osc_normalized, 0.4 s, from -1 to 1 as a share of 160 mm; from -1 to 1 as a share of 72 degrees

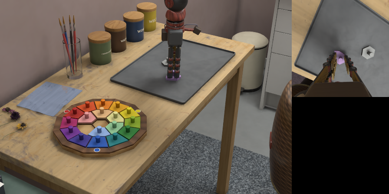R 565 -277 887, 1 0 -100, 21 -98 1, 27. Base. Camera 339 1233 1721, 18 -83 -53, -98 -21 0

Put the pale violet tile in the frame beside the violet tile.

[0.000, 0.000, 0.000, 0.000, 0.000, 0.000, 0.99, 0.000, 0.000, 0.000]
